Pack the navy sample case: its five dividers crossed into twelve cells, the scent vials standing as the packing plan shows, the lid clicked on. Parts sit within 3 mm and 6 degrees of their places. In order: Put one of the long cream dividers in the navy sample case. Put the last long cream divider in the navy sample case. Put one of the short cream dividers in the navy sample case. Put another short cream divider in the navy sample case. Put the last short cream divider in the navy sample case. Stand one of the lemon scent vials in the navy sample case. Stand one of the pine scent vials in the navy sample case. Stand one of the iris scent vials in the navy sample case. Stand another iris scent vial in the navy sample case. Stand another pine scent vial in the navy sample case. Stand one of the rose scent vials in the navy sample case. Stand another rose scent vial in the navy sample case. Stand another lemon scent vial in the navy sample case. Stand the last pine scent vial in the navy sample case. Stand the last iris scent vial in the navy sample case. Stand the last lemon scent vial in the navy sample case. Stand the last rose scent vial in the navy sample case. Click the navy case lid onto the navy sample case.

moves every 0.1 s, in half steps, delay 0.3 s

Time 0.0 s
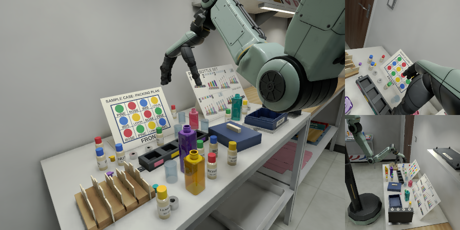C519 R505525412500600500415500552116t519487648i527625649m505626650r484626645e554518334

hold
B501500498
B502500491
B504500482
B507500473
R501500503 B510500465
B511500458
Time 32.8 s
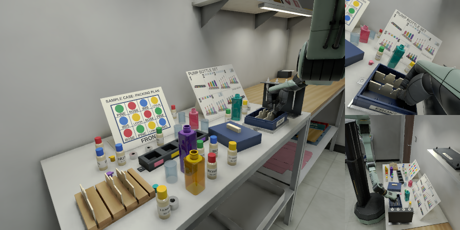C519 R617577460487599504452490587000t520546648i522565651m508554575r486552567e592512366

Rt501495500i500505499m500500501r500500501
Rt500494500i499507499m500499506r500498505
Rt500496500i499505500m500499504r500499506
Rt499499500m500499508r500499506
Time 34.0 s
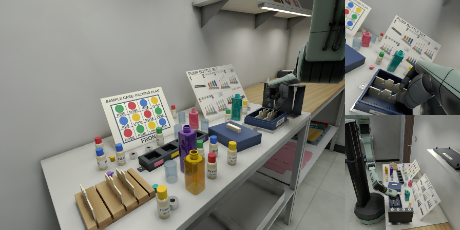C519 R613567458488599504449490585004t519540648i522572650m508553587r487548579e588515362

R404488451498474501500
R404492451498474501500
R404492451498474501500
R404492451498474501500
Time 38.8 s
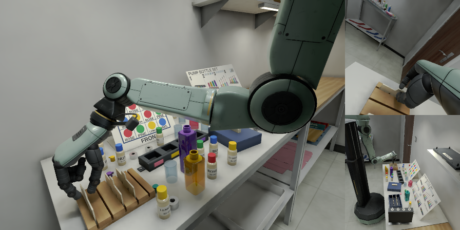C519 R439576340494600496414493449003t519540648i522572650m508552590r487548579e546525331

Rt500501500i500498500
Rt500504500i500495500
Ri500495500
Rt500504500i501494500
Rt500504500i501494500
hold
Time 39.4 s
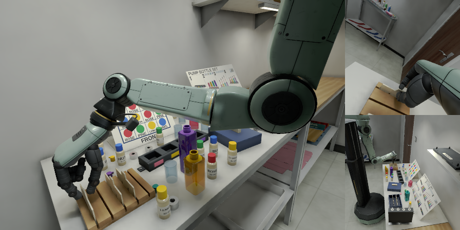C519 R439576340494600496414493449000t520543648i522568651m508552590r487548579e546525331

Rt500500499i500497499
Rt501504499i501494498m500500498r500500499
Rt501508497i502491497m500499496r500500497
Rt501511497i502491497r500500496
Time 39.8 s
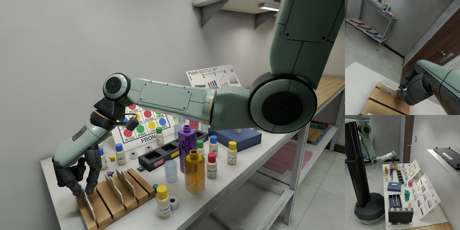C519 R439576340494600496414493449000t520544648i522564651m508552590r487548579e546525331

R500496500m500500496
R500480500i501490496m500500496r500500497
R500460500m500500496r500500497
R500446500m500500496r500500497
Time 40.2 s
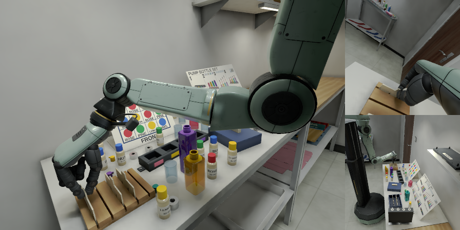C519 R439575340494600496414493449000t520546648i523563650m508552585r487548575e546525331

R503438503m500500496r500501497
R513434517500508500500
R527436534501518498500m500501497r500501497
R544442551501528496500
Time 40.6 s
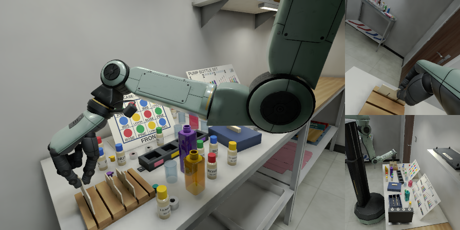C519 R439564340494600496414493449000t520546648i522563650m508552580r487549572e545524331

R555448565501534496500
R558458570501538496500m500501498r500501498
R557468573501538496500
R557474573501538496500
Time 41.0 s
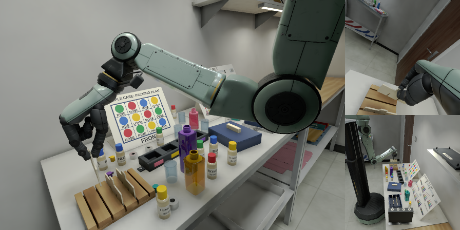C519 R448551351495600498406494467000t520546648i522563650m508553577r487550569e550525330

R559476572503538495500
R558478570503538495500
R559478572501538496500
R559480572500538494500
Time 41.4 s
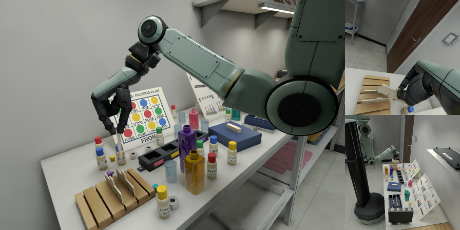C519 R463544369497600500400497499000t520546648i522563650m508554576r487551567e556526328

R560482570500538494500
R562484569501538496500
R562484567501538496500
R563486565501538496500
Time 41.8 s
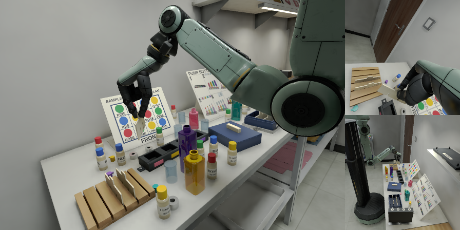C519 R474540382499600499403499524000t520546648i522563650m508554576r487551567e558526327

R565488564501540496500
R566490560501540496500
R567490557501538496500
R569492557501538498500
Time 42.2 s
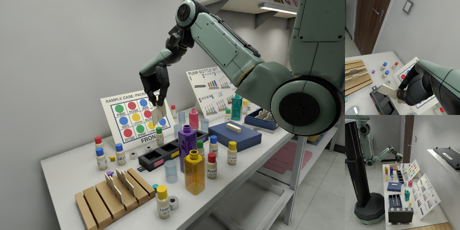C519 R490536398501600499416501554000t520546648i522563650m508554576r487551567e558526327

R570494554503538497500
R571498550503538497500
R571498548501540498500
R572500545501540498500
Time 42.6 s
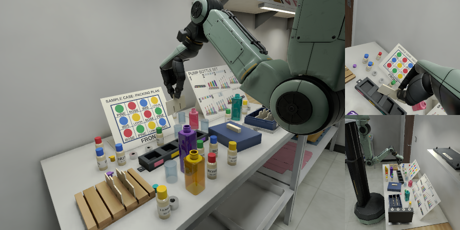C519 R505534410501600499435501576000t520546648i522563650m508554576r487551567e559526328

R574502545503538497500
R575504542503538497500
R574504539501538498500
R575506536503538497500
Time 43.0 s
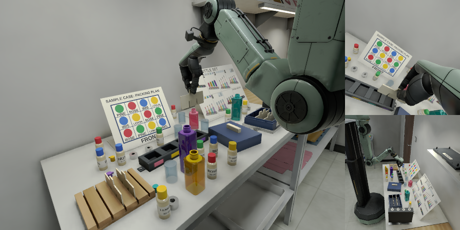C519 R519534419501600499457501590000t520546648i522563650m508554576r487551567e559526328

R575508536503538497500
R575508536503540497500
R577508534503540497500
R577510534503538497500
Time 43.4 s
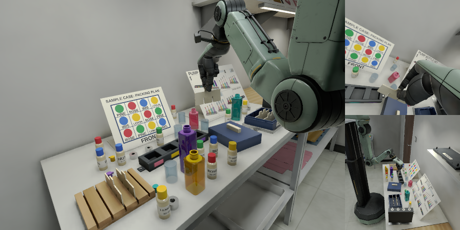C519 R536535427502600500484500599000t520546648i522563650m508554576r487551567e559526328

R577510534503538495500
R576510532503538495500
R576510532503538497500
R577512534503538497500
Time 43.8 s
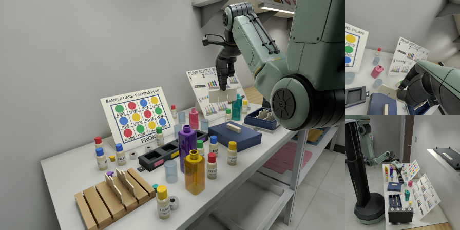C519 R552537434503600501514499599000t520546648i522563650m508554576r487551567e559526331

R577512534503538495500
R576512532503538495500
R576512532503540495500t502510497i501491497r500501500
R576516532503540495500
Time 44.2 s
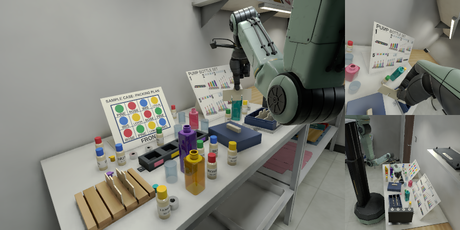C519 R569539441505600501541497591000t520546648i522563650m508554576r487551567e560525336

R576520532503538495500
R577526534501538496500
R574534532500538494500
R565546529500532494500
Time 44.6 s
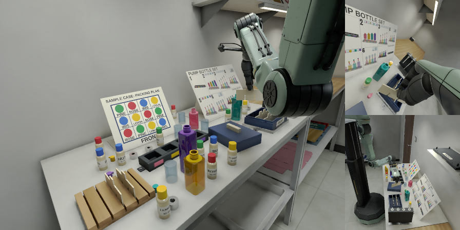C519 R588543449507600501569494573000t520547648i522564650m508554575r487551567e561524344

R551554523501526496500
R529556512501516498500
R509550503
R502532499
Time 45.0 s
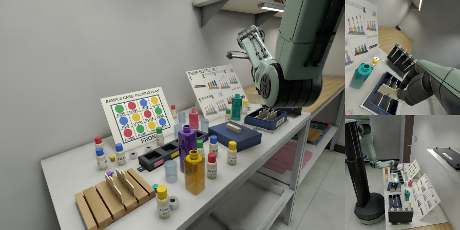C519 R600552454509600499582493556000t520547648i522564650m508554575r487551567e563522352

hold
hold
R497502497503500497500
R496506495505500494500
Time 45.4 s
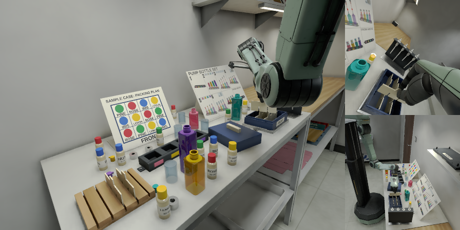C519 R602559455510600499584492554000t520547648i522564650m508554575r487551567e563522352

R499514496
R499520498
R500518500502502499500
R501512502500504500500
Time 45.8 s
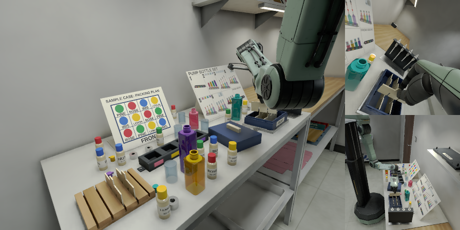C519 R601560454512599501583489554000t520547648i522564650m508554575r487551567e563523349

R501508502500504500500
R501506502
R500506500
R501504502
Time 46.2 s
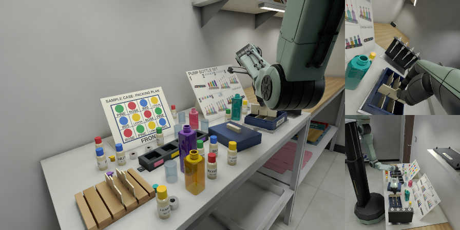C519 R601564454512599501585489552000t520547648i522564650m508554575r487551567e562523349

R497502505
R495502506
R497502503502498501500
R500504500503496503500
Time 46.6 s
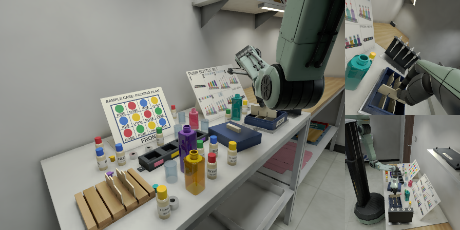C519 R601564455512599501585489552000t520547648i522564650m508554575r487551567e562523350

R503504495503496503500
R505504496506496505500
R503506497508498506500
R503508495506500505500
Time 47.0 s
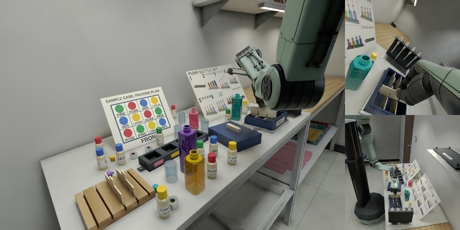C519 R601565455510599504583489554000t520547648i522564650m508554575r487551567e563523348

R503510495
R501508498500502500500
R500506500
hold
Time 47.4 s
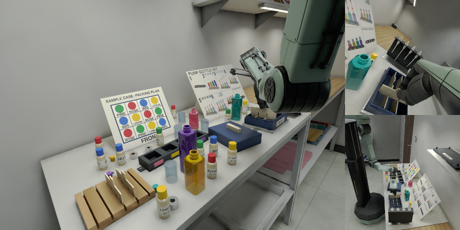C519 R602567454508599507584490554000t520547648i522564650m508554575r487551567e563524346

R500500500
hold
R500502500
R500512500
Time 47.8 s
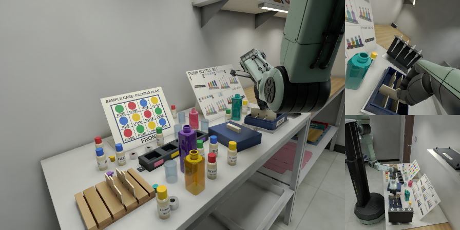C519 R602568454508599507584490554000t520547648i522564650m508554575r487551567e563524346

R501522498
R501530498
R500530500
R498526501
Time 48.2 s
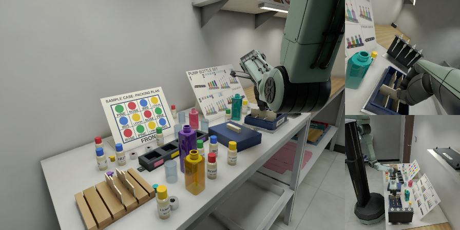C519 R602571454508599506584490554000t520547648i522564650m508554575r487551567e563524345

R498522501
R500512500
hold
hold
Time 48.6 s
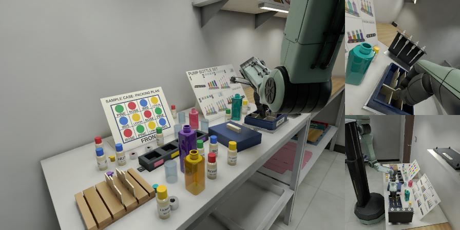C519 R602576454508599506584490554000t520547648i522564650m508554575r487551567e563524345

Rt501507498i501492498
Rt500502499i500497499
Rt500499500i500500499
Ri500501500
Ri499503500
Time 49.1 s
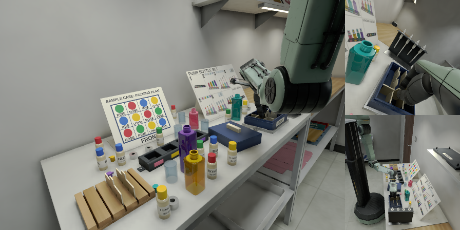C519 R602577454508599507584490554000t520546648i522564651m508554575r487551567e563524345

Rt500500499i499504500
Rt500498499i499508500
Rt500495500i498513500m500499504r500499503
Ri499510498m500499507r500497507
R500500500t500498501i499504500m500499505r500497508
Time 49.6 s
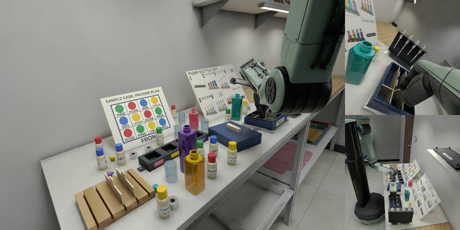C519 R602577454508599507584490554000t519543648i522563651m508554575r487551567e563524345

R500496500t500501500i500499500m500500508r500499507
R500478500r500500505
R498458499500498500500m499500506
R484446496500490500500r500500502
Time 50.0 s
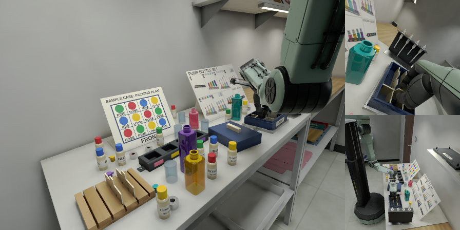C519 R602577454508599507584490554005t519539649i521574650m508552582r487548575e563524345

R466444491498480501500m500500502
R450450486499472502500
R441458484499466504500
R437468483497462503500
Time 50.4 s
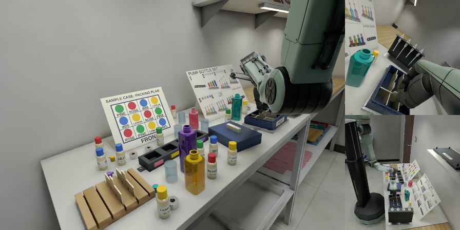C519 R600567453508599507581490558003t519541648i521572650m508552589r487548579e562524343

R437476483497462503500
R437482483497462505500
R437484483497462505500
R436486481497462503500
